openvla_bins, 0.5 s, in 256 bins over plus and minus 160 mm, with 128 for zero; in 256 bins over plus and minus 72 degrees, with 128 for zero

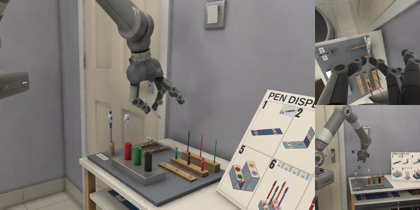R -24 3 952, 14 84 53, 90 -33 29, 5, tips 0 -15 176, 30 102 173, 0 14 178, -30 102 173. Base. Camera 1118, 3 -98 -19

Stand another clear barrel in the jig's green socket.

118 98 76 176 164 131 0 128 128 128 128 128 128 128 128 128 128 128 128 128 128 128
